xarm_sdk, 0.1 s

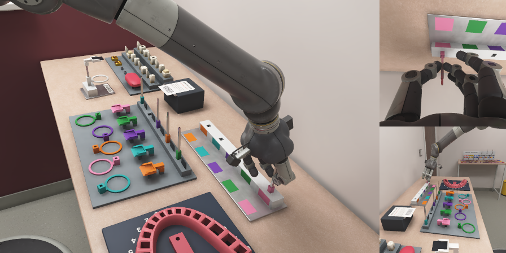R 877 74 954, 30 23 -93, -56 83 2, 0, tips 0 -14 177, 30 39 179, 0 10 177, -30 25 178. Base. Camera 722 -516 1463, -8 83 -56, 99 12 4
arm.set_servo_cartesian([876.7, 74.4, 954.0, 178.9, 22.1, -146.2])
arm.set_gripper_position(0)
arm.move_thumb(0.0, -13.8, 176.7)
arm.move_index(30.3, 39.3, 178.6)
arm.move_middle(0.0, 9.5, 176.5)
arm.move_ring(-30.3, 24.9, 178.1)
base.move(0.0, 0.0, 0.0)

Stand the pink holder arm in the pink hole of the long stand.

arm.set_servo_cartesian([876.7, 74.3, 954.0, 178.9, 22.1, -146.2])
arm.move_thumb(0.0, -26.8, 176.7)
arm.move_index(30.3, 38.9, 178.5)
arm.move_middle(0.0, 21.5, 176.5)
arm.move_ring(-30.3, 24.7, 177.7)
